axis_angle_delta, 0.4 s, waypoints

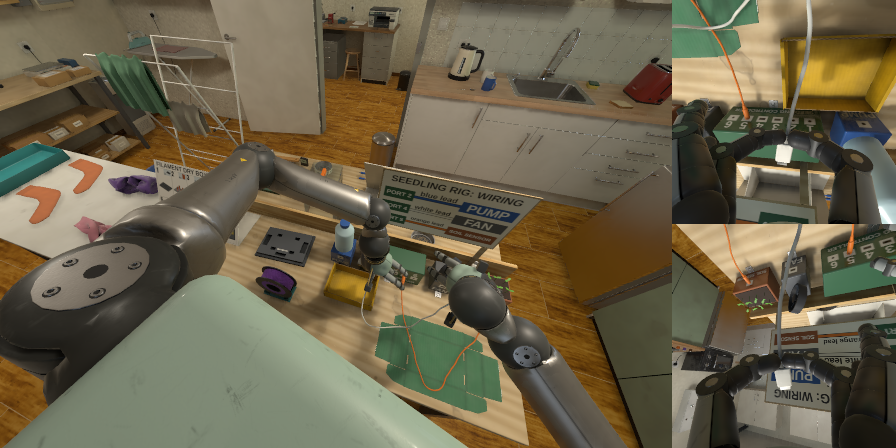R 507 -107 316, 69 -12 -71, 7 99 -11, 0, tips 0 -13 129, 23 87 141, 0 5 131, -23 87 140. L 487 111 155, 23 -8 -97, -12 99 -11, 0, tips 0 13 128, 23 -88 140, 0 -5 130, -23 -88 140. Base. Camera 120 41 836, 53 34 -78, 53 -85 0

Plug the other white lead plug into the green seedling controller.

right position: 0.0 0.0 0.0; rotation: -0.51 -0.82 0.26 0.1; gripper: 0.0; thumb: 0.0 0.4 -0.2; index: 0.0 0.0 0.0; middle: 0.0 -0.6 -0.4; ring: 0.0 0.0 0.0
left position: 0.2 -5.3 -7.3; rotation: -0.31 0.89 0.32 10.4; gripper: 0.0; thumb: 0.0 -0.3 -0.1; index: 0.0 -0.4 -0.2; middle: 0.0 0.5 -0.3; ring: 0.0 -0.4 -0.3
base: 0.0 0.0 0.0
